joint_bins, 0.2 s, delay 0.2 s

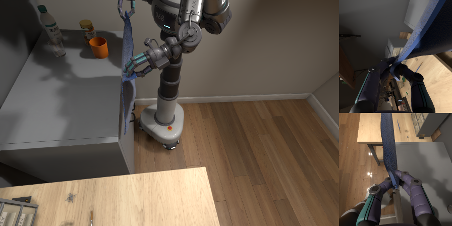R joints 149 40 69 136 95 52 -37, 280 -42 1185, 57 37 -73, 68 -72 16, 0, tips 0 -2 97, 8 4 98, -8 4 98. L joints 150 -12 -22 107 -61 52 56, 467 165 1185, 83 -40 -38, -34 17 -93, 0, tips 0 4 97, 8 -5 98, -8 -3 98. Torso joints 400. Camera 676 415 1480, -50 -28 -82, -61 79 10

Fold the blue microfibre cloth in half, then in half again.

128 128 128 128 128 128 127 0 128 128 128 128 128 128 128 128 128 128 128 128 128 128 128 128 0 128 128 128 128 128 128 128 128 128 128
